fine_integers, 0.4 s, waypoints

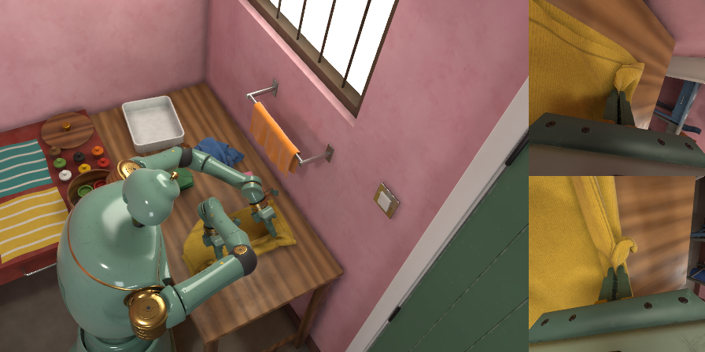R 386 57 34, 10 -41 -91, 20 -88 42, 4. L 613 119 26, 33 -58 -75, 15 -75 64, 2. Base. Camera 87 -834 1672, 27 58 -77, 95 -29 12
38596,5656,3448,26913,3035,739,411,61268,11939,2607,24251,3333,3435,240,0,0,0

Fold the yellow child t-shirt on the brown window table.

39020,3737,5965,27851,3152,568,0,61259,11914,2629,24306,3435,3451,0,-1,5,-9
